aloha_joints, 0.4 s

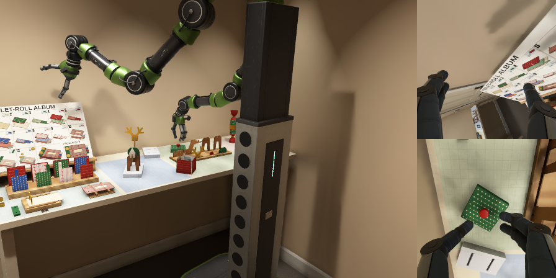R joints -11 18 61 -12 -40 -161, 626 -128 87, -1 0 -100, -100 2 1, 46, tips 0 -32 145, 12 31 147, -12 31 147. L joints 29 36 86 0 -105 0, 710 565 449, 74 40 -54, -47 -26 -84, 126, tips 0 75 145, 12 -74 147, -12 -74 147. Torso joints 818. Base. Camera -943 1130 641, 69 -67 -27, -69 -73 4
[0.503, 0.636, 1.498, 0.004, -1.827, -0.002, 1.00, 0.000, 0.075, 0.145, 0.012, -0.074, 0.147, -0.012, -0.074, 0.147, -0.194, 0.318, 1.057, -0.214, -0.701, -2.809, 0.36, 0.000, -0.032, 0.145, 0.012, 0.031, 0.147, -0.012, 0.031, 0.147, 0.818, 0.000, 0.000, 0.000]

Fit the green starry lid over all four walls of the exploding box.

[0.503, 0.636, 1.499, 0.005, -1.827, -0.002, 1.00, 0.000, 0.075, 0.145, 0.012, -0.074, 0.147, -0.012, -0.074, 0.147, -0.192, 0.347, 0.964, -0.265, -0.637, -2.738, 0.36, 0.000, -0.032, 0.145, 0.012, 0.031, 0.147, -0.012, 0.031, 0.147, 0.818, 0.000, 0.000, 0.000]
